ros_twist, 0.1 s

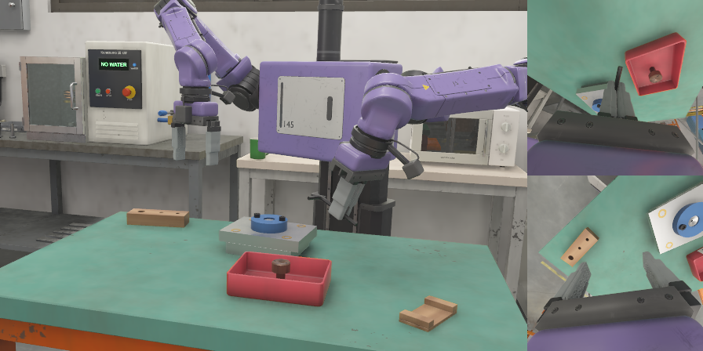R 424 -98 176, 1 0 -100, 0 100 0, 94. L 442 289 127, 0 -37 -93, 99 -13 6, 5. Base. Camera 1257 769 360, -77 -62 -18, -63 78 2

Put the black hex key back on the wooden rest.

right_twist: {linear: {x: 0.000, y: 0.000, z: 0.000}, angular: {x: 0.00, y: 0.00, z: 0.00}}
right_gripper: {position: 0.094}
left_twist: {linear: {x: 0.071, y: 0.247, z: -0.025}, angular: {x: 0.43, y: -0.51, z: -1.75}}
left_gripper: {position: 0.000}
cmd_vel: {linear: {x: 0.000, y: 0.000}, angular: {z: 0.00}}
